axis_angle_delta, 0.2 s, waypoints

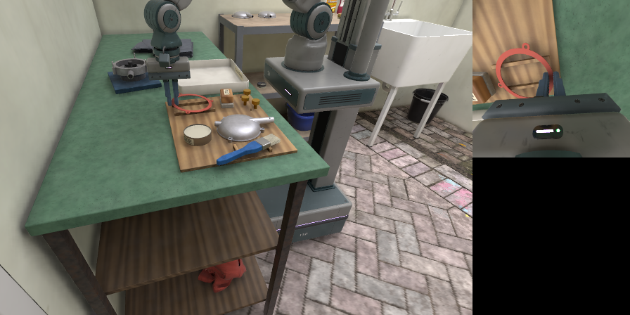R 569 176 862, 1 -1 -100, 100 -2 1, 9. Base. Camera 577 917 1195, -22 -77 -60, -97 25 3

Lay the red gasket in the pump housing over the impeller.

position: 0.4 -0.9 3.2; rotation: 0.34 0.29 -0.90 1.1; gripper: 0.7
